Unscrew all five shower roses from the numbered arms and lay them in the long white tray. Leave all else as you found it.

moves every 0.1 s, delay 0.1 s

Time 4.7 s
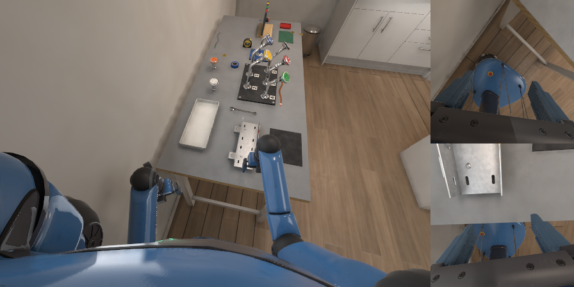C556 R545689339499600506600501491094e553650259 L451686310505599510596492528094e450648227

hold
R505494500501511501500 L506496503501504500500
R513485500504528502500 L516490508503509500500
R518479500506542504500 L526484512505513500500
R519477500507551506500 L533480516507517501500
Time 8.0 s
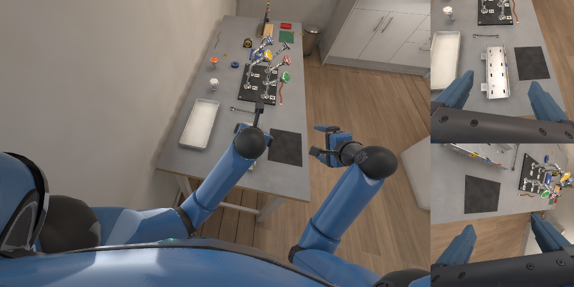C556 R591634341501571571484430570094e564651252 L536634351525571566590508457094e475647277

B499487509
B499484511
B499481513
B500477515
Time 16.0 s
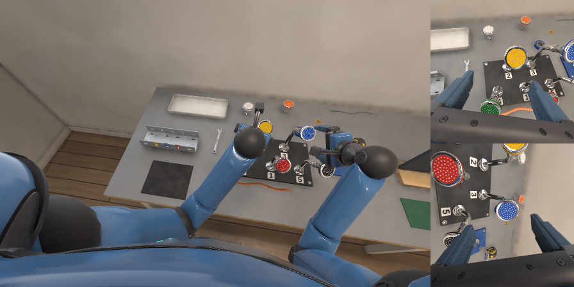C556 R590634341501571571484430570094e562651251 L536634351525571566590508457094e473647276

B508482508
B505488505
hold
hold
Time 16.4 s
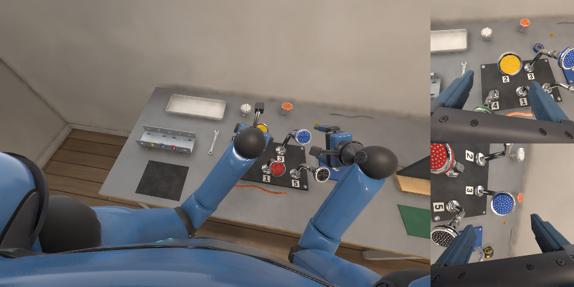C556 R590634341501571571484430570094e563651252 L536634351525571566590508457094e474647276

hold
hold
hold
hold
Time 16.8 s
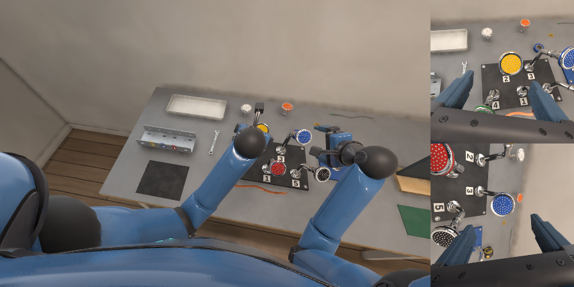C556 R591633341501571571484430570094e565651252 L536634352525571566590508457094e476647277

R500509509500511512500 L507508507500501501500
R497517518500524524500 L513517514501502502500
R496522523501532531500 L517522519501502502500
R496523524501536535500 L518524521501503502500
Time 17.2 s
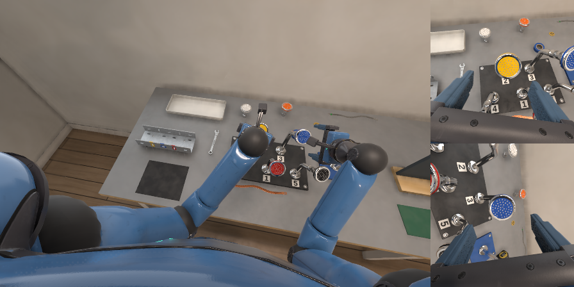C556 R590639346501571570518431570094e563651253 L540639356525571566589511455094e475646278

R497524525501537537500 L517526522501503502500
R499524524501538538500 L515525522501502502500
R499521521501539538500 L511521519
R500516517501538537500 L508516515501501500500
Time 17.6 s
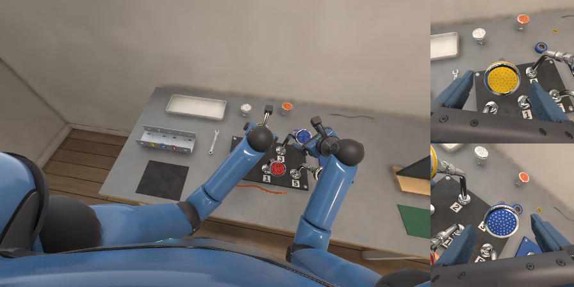C556 R589649357501571570583461539094e562651253 L547650365525571566587514453094e478645280

R500510511501533533500 L504511511501501500500
R499506506501527527500 L502506507
R499503502501516516500
L500500500
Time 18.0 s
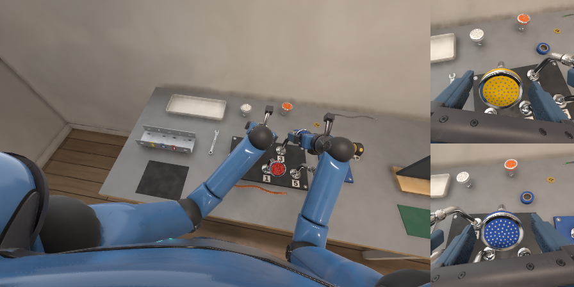C556 R589654361501571571600503495094e563651255 L549654369525571566586514452094e479644282

hold
hold
R500499500 L499499499
R500498500500500500460 L498499498500500500460
L498499499
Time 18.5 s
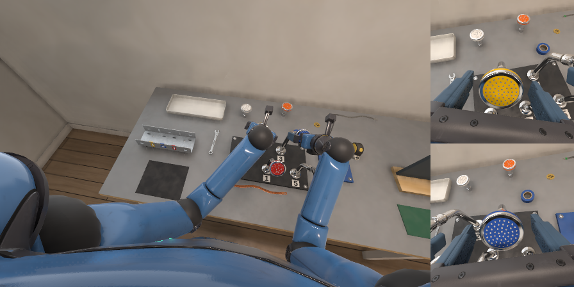C556 R589654361501571571600505493094e562651255 L549654369525571566587514452094e478644282

hold
hold
hold
hold
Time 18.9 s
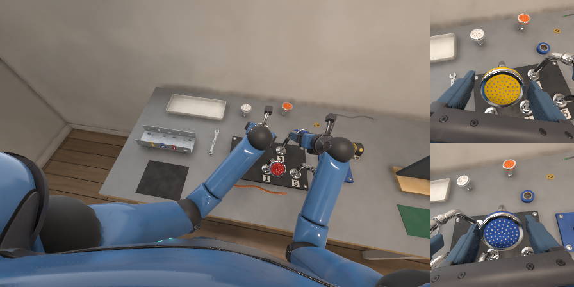C556 R589653361501571571600505493069e562651255 L548654369525571566586514452082e478644282

R500500500
hold
R500500500500497497500 L500500500499498498500
R500500500499484483500 L500500500494484485500
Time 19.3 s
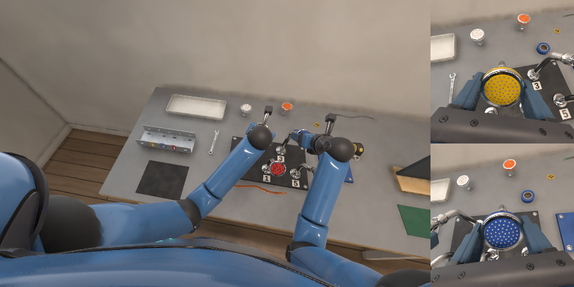C556 R589653361501571571600505493064e562651255 L548654369525571566586514452064e478644282

R500500500499469469500 L500500500489469471500
R500500500499462462500 L500500500486462464500
R500500500499461461500 L500500500486461463500
R500500500499461461500 L500500500486461463500
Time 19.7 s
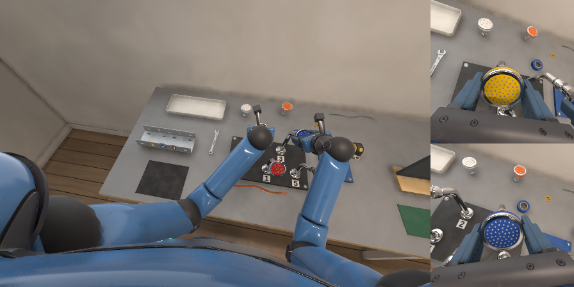C556 R589653361501571571589468531064e562651255 L548654369525571566596476489064e478644282

R500500500499461461500 L500500500486461463500
R501500500499461461500 L499500500486462464500
R501500500499462461500 L499500500486462464500
R501500500499462461500 L499500500486461464500
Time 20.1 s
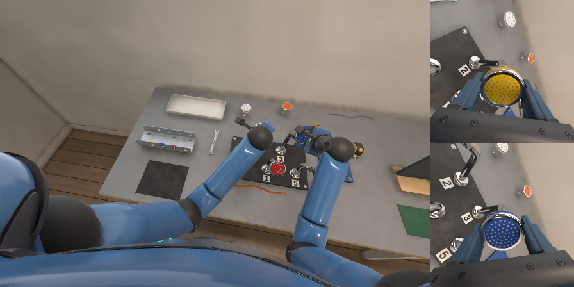C556 R589653361501571571516430570064e562651255 L548654369525571566550432553064e478644282

R501500500499462461500 L499500500486461464500
R501500500499462461500 L499500499486461464500
R501499500499462461500 L499500499486462464500
R501499500499462461500 L499500499486462464500
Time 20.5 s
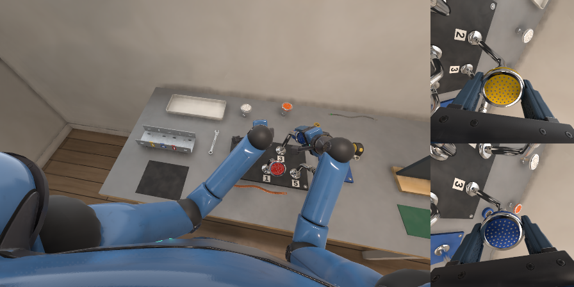C556 R589653361501570571438445555064e562651254 L548653369525571566472440575064e478644282

R500499500499462461500 L499500499486461464500
R500499500499462461500 L499501499486461464500
R500499500499462460500 L499501499486462464500
R500499501499462460500 L499501499486462464500
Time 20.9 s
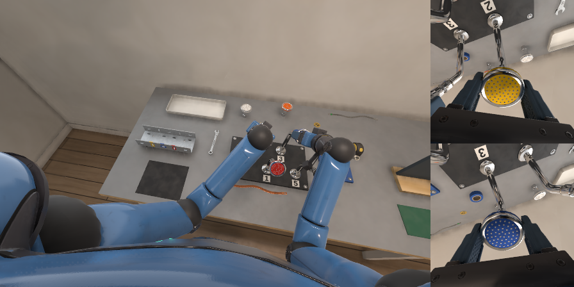C556 R588653361500571571400495505064e562651255 L548653369525570566413487547064e478644282

R500499501499462461500 L499501499486462464500
R500499501500462461500 L500501499486462463500
R500499500500462461500 L500501498486462463500
R500499500500462461500 L500500498486462464500
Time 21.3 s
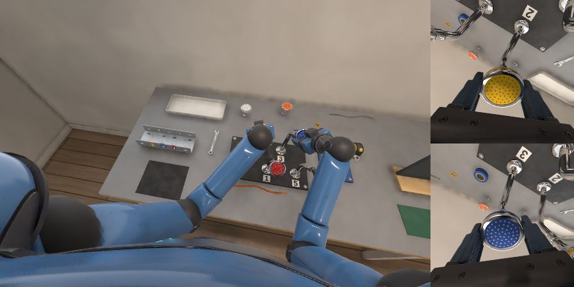C556 R589653361501571570428549451064e563651255 L548653369525570566410543488064e478644282

R500498500500461461500 L500500498486462463500
R500498499500461461500 L500499497486462463500
R500498499500461461500 L500498497486462464500
R500497498500462461500 L499498497486462464500
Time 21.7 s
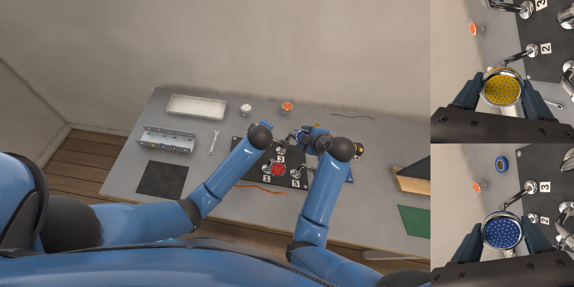C556 R589653361501571570493570429064e562650255 L548653369525571566457569442064e478644282

R500497498500462461500 L499497496486462463500
R500496497500461461500 L499497496486461464500
R500496497500464464500 L499496496487464467500
R500496497500478478500 L499496496492478479500
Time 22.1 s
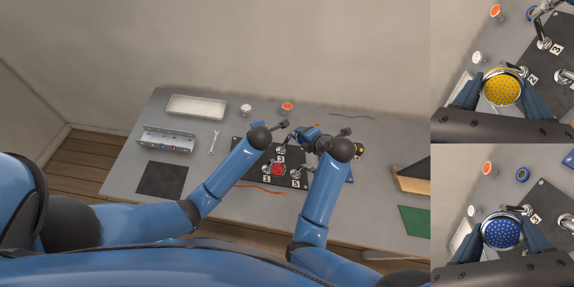C556 R588653360501571570569550448064e562651254 L548653368525571566536557426064e478644281

R500496497500492492500
L499496496500499499500
hold
hold
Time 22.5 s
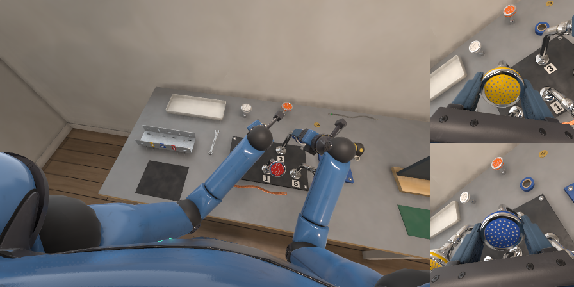C556 R588653360501571570587534464064e562651254 L548653368525571566559543432064e478644281

R500496497501501500512 L499496496500500500512
hold
hold
hold
hold
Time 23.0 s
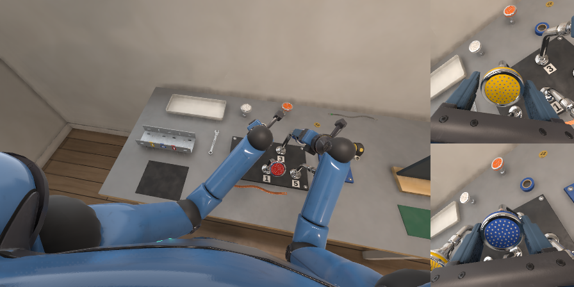C556 R588653360501571571587534464064e562651254 L548653367525571566560542432076e478644281

hold
R500501500499503503500 L500500501501503503500
R500501501500517518500 L500500501506518516500
R500501501501533534500 L500500501512533531500
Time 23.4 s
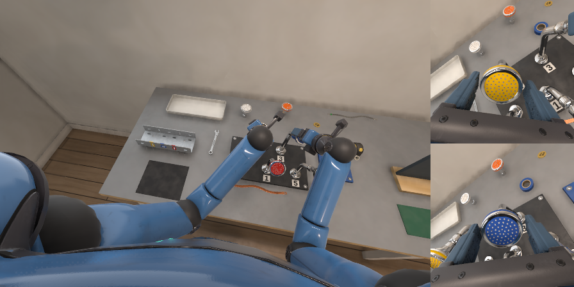C556 R589652360501571571585536462076e562651255 L548652368525571566557544431076e478644282

R500500500500540540500 L500500500514540537500
R500499499500541541500 L500500499515541538500
R499500499501541541500 L500500500515541539500
R499501500501542541500 L500500500514541539500
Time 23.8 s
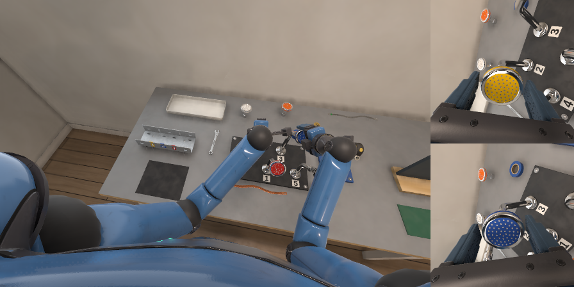C556 R589652360501571571523568431076e563651255 L548653368525570566486570431076e478644281

R500500501500541541500 L500500501514541539500
R500500501501541542500 L500500501515542539500
R500500500501542542500 L500500500515542539500
R500500500500541541500 L500500500514541538500
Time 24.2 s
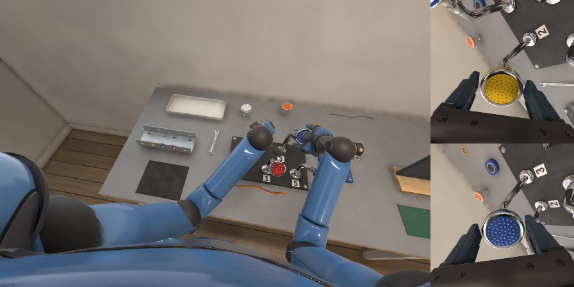C556 R589652361501571571439556445076e562651254 L548653368525571566416550479076e478644281

R500499500501541541500 L500500500514541538500
R500500500501541541500 L500500500515541539500
R500500500501541541500 L500500500515541539500
R500500501501541542500 L500500500514541539500
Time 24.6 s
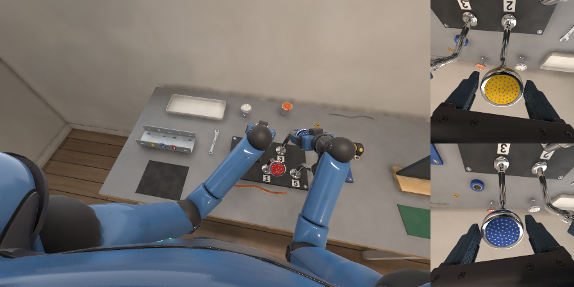C556 R589653361501571571400495507076e562651255 L548653368525570566414485549076e478644281

R500500500501541542500 L500500500514541539500
R500500500500541541500 L500500500515541538500
R500500500500541541500 L500500500515541538500
R499500500501541541500 L500500500515541539500
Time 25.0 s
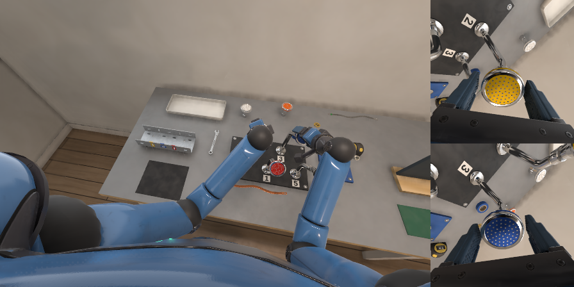C556 R589653361501571570436447555076e562651255 L548653368525571566470441575076e478644282

R500500500501541541500 L500500501515541539500
R500500500501541542500 L500500501514541539500
R500500501501542542500 L500500500514541539500
R500500500501539538478 L500500500514539536478
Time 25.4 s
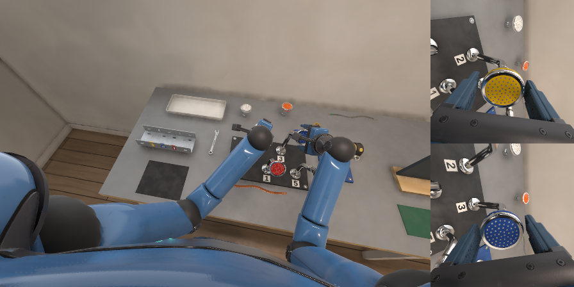C556 R589653361501571571519430569076e563651255 L548653369525571566553433552076e478644282

R500500500500524523500 L500500500509524522500
R500500500500508508500 L500499500503508507500
hold
hold
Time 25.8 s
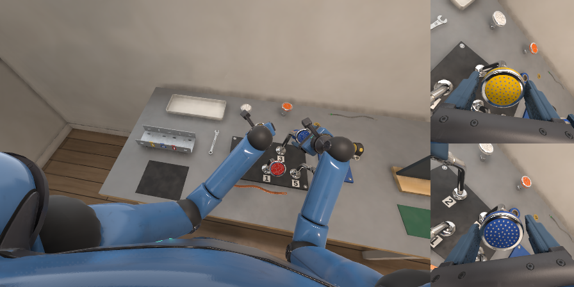C556 R589653361501571570566446553076e563651255 L548653369525571566586453517074e478644282

R500499500
R500499500500497497500 L499500500499497498500
R500499500500482483500 L499500500494483484500
R500499500500467467500 L499500500488467469500
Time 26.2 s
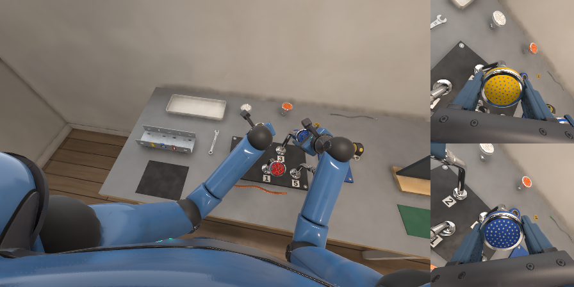C556 R589653361501571570564445554064e562651255 L548653369525570566585451519064e478644282

R500499500499460460500 L499500499485460462500
R500499500499459459500 L499500499485458461500
R500499500499459458500 L499500499485458461500
R500499500499459458500 L499500499485459461500
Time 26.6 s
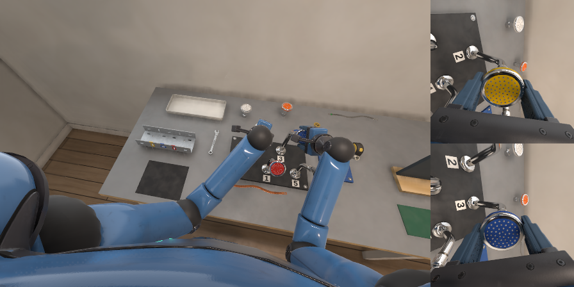C556 R588653361501571571480431569064e562651255 L548653369525570566517429569064e478644282

R500499500499459458500 L499500499485459461500
R500499500499459458500 L499500499485459461500
R500499500499459458500 L499500499485459461500
R500499500499459458500 L499501499485459461500
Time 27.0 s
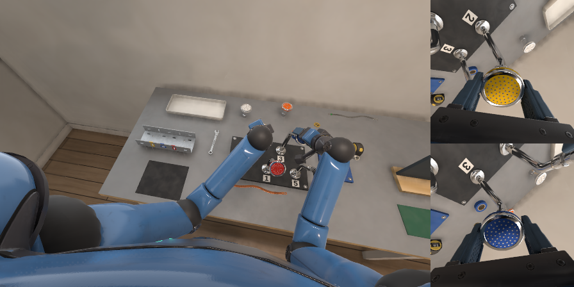C556 R588653361501570571416461539064e562651254 L548653369525570567445454570064e478644282

R500499500499459458500 L499501499485459461500
R500499500499460458500 L500501499485459461500
R500499500499460458500 L500501499485459461500
R500499500499459458500 L500500499485459461500
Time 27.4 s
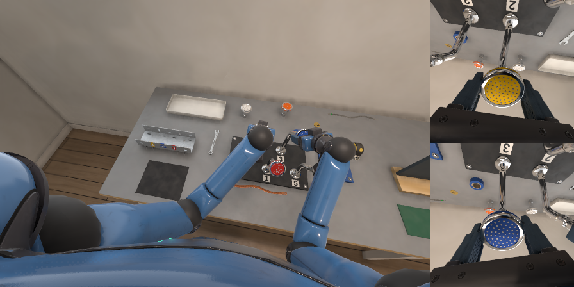C556 R588653361500571571405522479064e562651255 L548653369525570567403512523064e478644282

R500499499500459458500 L500500498485459460500
R500498499500459458500 L500500498485459460500
R500497498500459459500 L499499498486460461500
R500497498500459459500 L499498497486460461500
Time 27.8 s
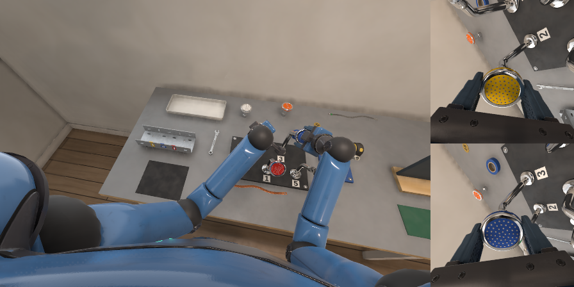C556 R589653361501571570475568431064e562651254 L548653368525571566442565451064e478644281

R500497498500459458500 L499498497486459461500
R500496497500459458500 L499497497486459461500
R500496497500459459500 L499497496486459461500
R500495496500462462500 L499496496487462464500
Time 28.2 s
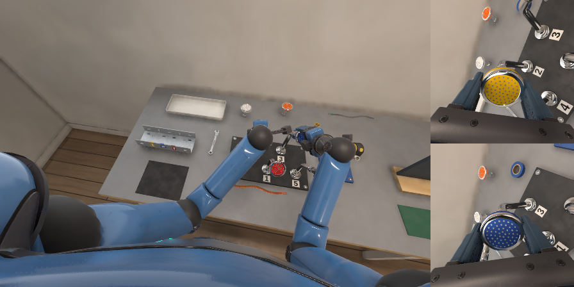C556 R588653360501571571559557442064e562651254 L548653368525571566523562425064e478644281

R500495496500476476500 L499496496492476477500
R500495496500492491500
hold
hold
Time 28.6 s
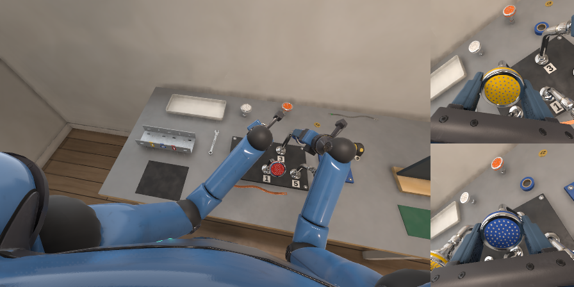C556 R588653360501571570587535464064e562651253 L548653367525571566559543431064e478644280

R500495496500500500512 L499496496500500500512
hold
hold
L499496496
hold
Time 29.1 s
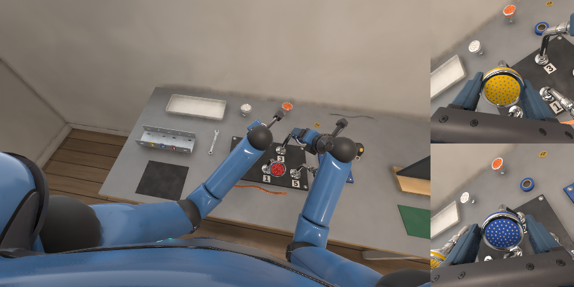C556 R589652360501571570587535464076e562651254 L548653368525571566559542432066e478644281

hold
R500500500500503503500 L500500500502503503500
R500501501500518517500 L500500501507517516500
R500501501501533533500 L500500501511533531500
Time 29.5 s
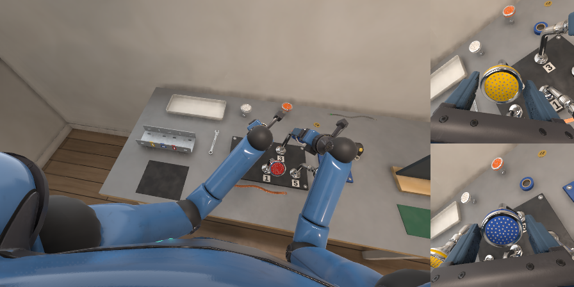C556 R589652360501571571585536463076e563651255 L548652368525571566557544431076e478644282

R500500501501540540500 L500500501514540538500
R500500500500541541500 L500500500515541538500
R499500500501541541500 L500500500514541538500
R500500500501541541500 L500500500514541539500
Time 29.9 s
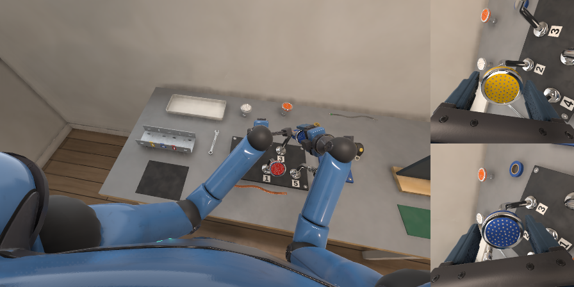C556 R589652360501571571523568431076e562651255 L548652368525570566485570431076e478644281

R500500500500541542500 L500500500515542539500
R500500500500542542500 L500500500515542539500
R500500500501542541500 L500500501514541539500
R500500500501541541500 L500500501514541538500
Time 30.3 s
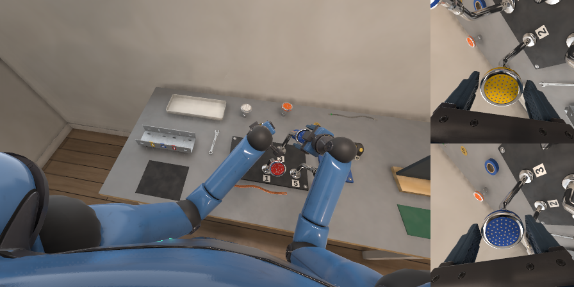C556 R589652360501571570439556445076e562651255 L548652368525570566416550479076e478645281

R500500500501541541500 L500500500515541538500
R500500501501541541500 L500500500515541539500
R499500501501541542500 L500500500514541539500
R500500500501541542500 L500500500514541539500
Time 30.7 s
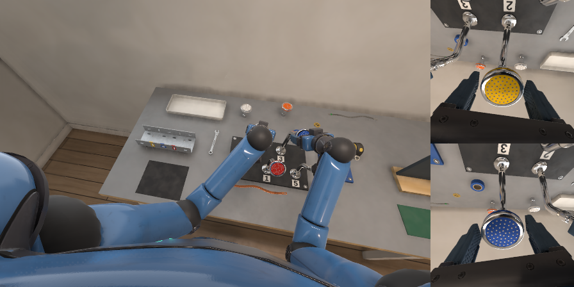C556 R589652360502571571400503500076e562651254 L548653368525571566410493542076e478644281

R500500500500541541500 L500500500515541539500
R500500500500541541500 L500500500515541538500
R500500500501541542500 L500500500514542539500
R500500500501541541500 L500500500514541539500
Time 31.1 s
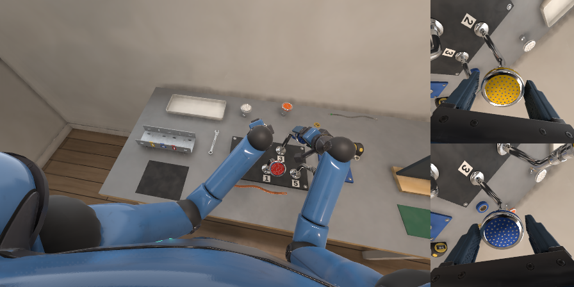C556 R589653361501571570436447555076e562651255 L548653368525571566470441575076e478644281

R500500500501541541500 L500500500515541538500
R500500500501541541500 L500500500515542538500
R500500500501542542500 L500500501515542539500
R499500501501539539478 L500500501514538536478
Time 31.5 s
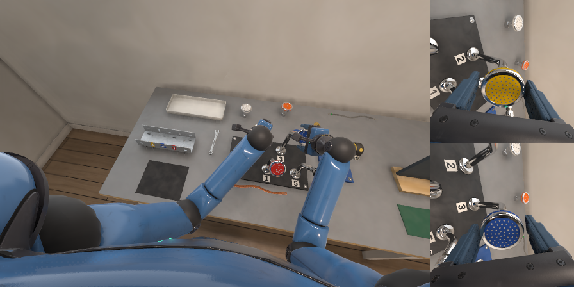C556 R589653361501571571519430569076e562651255 L548653368526571566553433552076e478644282

R499500501500524524500 L500500500509523522500
R500499500 L500500499503508508500
hold
L500499500
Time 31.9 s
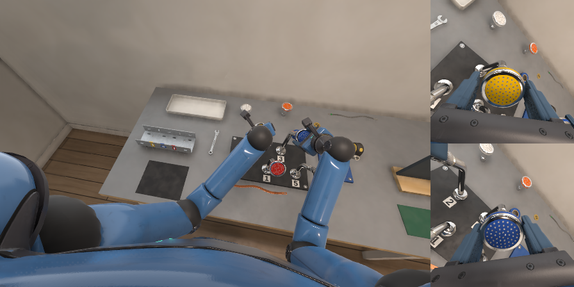C556 R589653361501571570566447553064e563651255 L548653368525571566586453517067e478644281

hold
R501499499500497497500 L499500500499497497500
R501499499500483483500 L499500500493482483500
R500499499500467467500 L499500500488467469500
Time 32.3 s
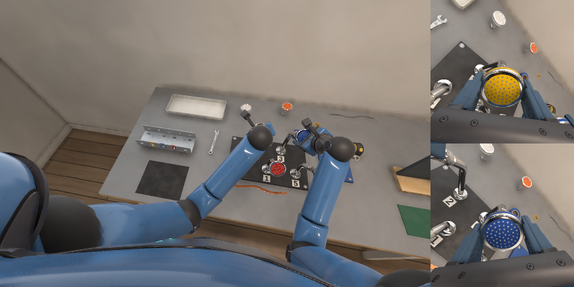C556 R588653361501571570564445554064e562651255 L548653368525571566585451519064e478644281

R500499499500459459500 L499500500486460463500
R501499499500458458500 L499500500485458461500
R501499499499459459500 L499500500485458461500
R501499500499459458500 L499500499485459461500
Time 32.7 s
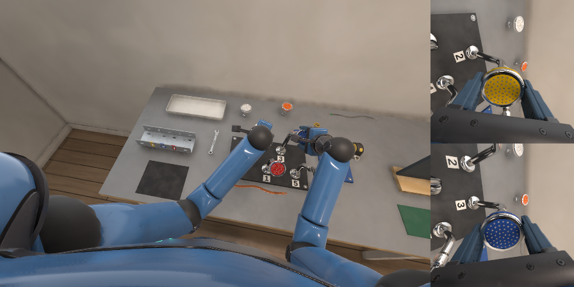C556 R588653361501571571490430570064e562651254 L548653368525570566528429565064e478644282

R501499500499458458500 L499500499485459461500
R501499500499458458500 L499500499485459461500
R501498500499459458500 L499501499485459461500
R501498500499459458500 L499501499484459461500
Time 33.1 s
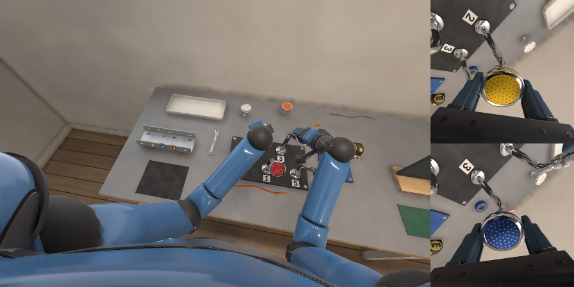C556 R588653361501571571417461539064e562651255 L548653368525570567445454570064e478644282

R500498500500459458500 L499501499484459461500
R500498500500459458500 L499501499485459461500
R500498500500459458500 L500501499485459461500
R500498500500459458500 L500501498485459461500
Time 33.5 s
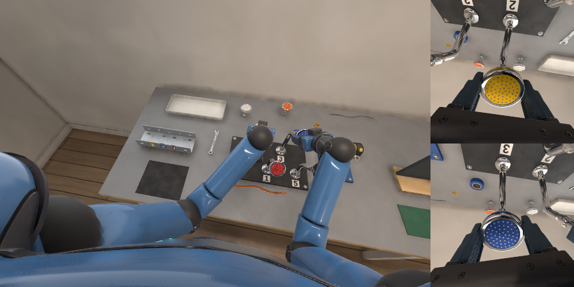C556 R588653361501571571405522479064e562651255 L548653369525570567403513523064e478644282

R500498499500459458500 L500500498485459461500
R500497499500459458500 L500500498485459460500
R500497498500459458500 L500499497485459460500
R500497498500459459500 L500498497486460461500
